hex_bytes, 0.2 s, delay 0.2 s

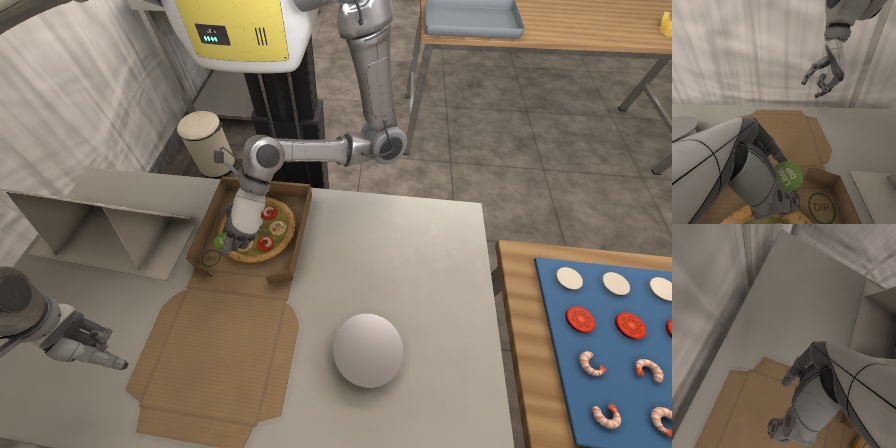R -419 603 107, 59 77 -25, -71 64 30, 31, tips 13 18 134, 17 84 136, 6 47 80, -10 44 71. L -284 647 379, -57 82 -9, -15 0 99, 25, tips 14 -20 134, 16 -76 136, 7 -47 74, -11 -44 67. Base. Camera 1603, -2 84 55, 100 3 0

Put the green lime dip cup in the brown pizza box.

8028057FD800800800B48800800800800800800800800800800800800818831975800800800E7A800800800800800800800800800800800800800800800
